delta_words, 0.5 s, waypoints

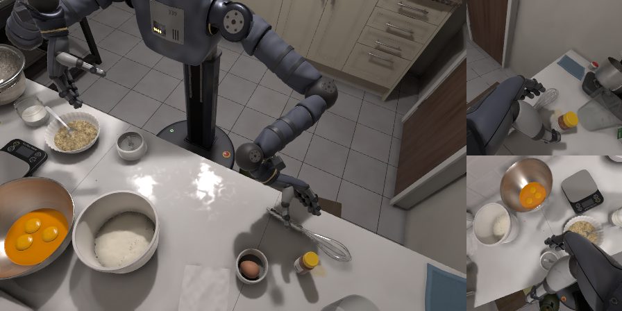R -330 561 550, 75 60 -29, -66 65 -38, 96, tips 15 -12 123, 21 106 124, 4 106 125, -13 107 122, -28 104 102. L 256 706 273, 30 53 -79, -90 -12 -42, 84, tips 15 3 124, 21 -96 126, 4 -96 125, -12 -97 122, -28 -97 106. Camera 853, 8 84 54, 100 -10 0

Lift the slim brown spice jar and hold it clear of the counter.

R right 3 up 4 near 6 tipaway 7 cw 6 L left 12 down 39 near 47 tipaway 1 ccw 8 tipright 7 close 1t500500500m500500500r500500500l500500500
